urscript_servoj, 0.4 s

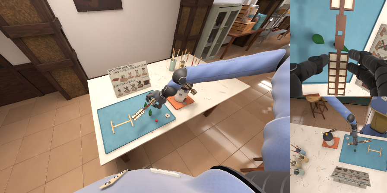R joints 96 47 -112 133 -49 -27 121, 636 -87 159, 37 34 -86, 61 61 50, 36, tips 0 -30 176, 15 28 178, -15 28 178. Torso joints 721. Base. Head -3 47. Camera 136 -11 776, 68 -3 -73, -5 -100 0
servoj([1.6750, 0.8123, -1.9537, 2.3132, -0.8552, -0.4780, 2.1136])
rq_move(194)
set_thumb([0.000, -0.030, 0.176])
set_index([0.015, 0.028, 0.178])
set_middle([-0.015, 0.028, 0.178])
set_torso([0.721])
set_base([0.000, 0.000, 0.0000])
set_head([-0.0476, 0.8213])

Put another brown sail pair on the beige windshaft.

servoj([1.5684, 1.0914, -1.9566, 2.3343, -0.5771, -0.4921, 1.6112])
rq_move(219)
set_thumb([0.000, -0.012, 0.170])
set_index([0.015, 0.014, 0.173])
set_middle([-0.015, 0.013, 0.174])
set_torso([0.723])
set_base([0.000, 0.000, 0.0002])
set_head([-0.0449, 0.8211])
